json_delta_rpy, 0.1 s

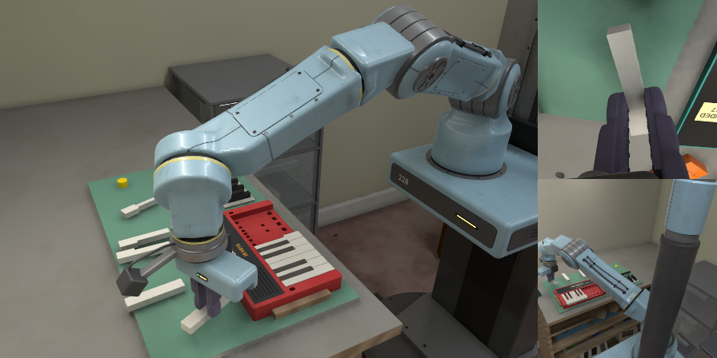R 727 177 67, 0 1 -100, -44 90 0, 12. Base. Camera 855 626 514, -39 -78 -49, -90 44 0

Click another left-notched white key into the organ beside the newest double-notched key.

{"arm": {"position": {"x": -12.6, "y": -9.6, "z": 3.9}, "rotation": {"roll": 0.0, "pitch": -0.1, "yaw": 11.2}, "grip": 0.00}}
